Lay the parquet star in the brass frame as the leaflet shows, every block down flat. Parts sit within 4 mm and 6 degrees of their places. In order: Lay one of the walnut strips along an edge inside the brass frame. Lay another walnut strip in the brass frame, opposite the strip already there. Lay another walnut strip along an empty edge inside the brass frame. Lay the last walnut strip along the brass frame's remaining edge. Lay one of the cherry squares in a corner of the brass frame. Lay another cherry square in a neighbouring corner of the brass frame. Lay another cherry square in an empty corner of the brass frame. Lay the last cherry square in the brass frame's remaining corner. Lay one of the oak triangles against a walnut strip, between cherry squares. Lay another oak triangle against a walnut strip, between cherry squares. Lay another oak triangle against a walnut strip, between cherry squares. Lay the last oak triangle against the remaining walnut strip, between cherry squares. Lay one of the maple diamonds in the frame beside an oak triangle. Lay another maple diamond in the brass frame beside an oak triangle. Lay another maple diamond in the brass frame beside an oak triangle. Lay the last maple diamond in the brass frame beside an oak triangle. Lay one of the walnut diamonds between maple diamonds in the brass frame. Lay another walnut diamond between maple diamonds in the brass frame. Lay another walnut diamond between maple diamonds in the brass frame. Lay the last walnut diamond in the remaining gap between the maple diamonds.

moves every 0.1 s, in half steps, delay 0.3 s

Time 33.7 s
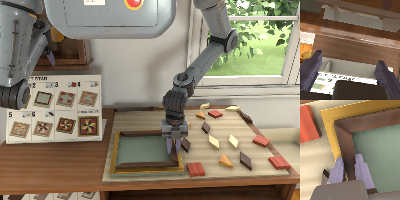C525 R522639424500600501400500496021e575542482 L375572498498583556600500505094e391568405

R500506497e509502488
R500504503e512500489
R501502502e513500490
Re510500493
hold
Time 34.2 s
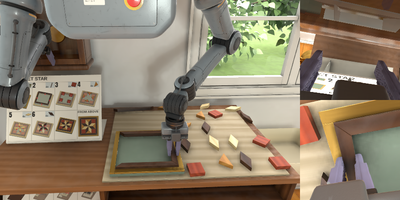C525 R522641423500600501400500495021e577543479 L375571498498583556600500505094e391568405

hold
R501502502500500500510
R501502502500500500506
hold
hold
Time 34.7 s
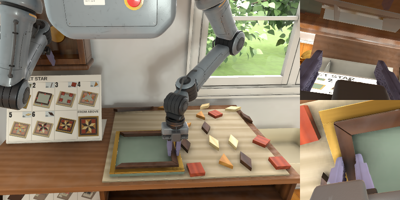C525 R522642423500600500400500495021e580543477 L375572498498583556600500505094e391568405

hold
hold
hold
hold
hold
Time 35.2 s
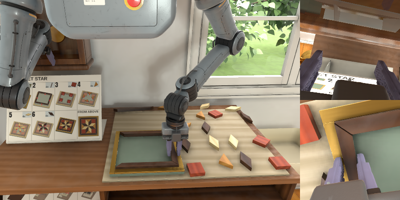C525 R522642424500600500400500495027e580542477 L375572498498583556600500505094e391568405

R500490500e508498497
R498482501e519496488
R493476510500504500500e535494471
R485474526500510500523e540494460
R473478548500518500500e527504462
R462486569502526499500e503520468
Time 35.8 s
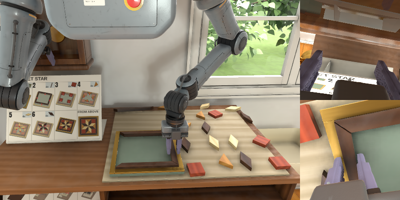C525 R522640424500600500400500495027e582542476 L375572498498583556600500505094e391568405

R452492586502534499500e479534479
R450498596499538498500e458538494
R449500601499540498500e444534512
R446500604500540497500
R444500602499540498500e434514542
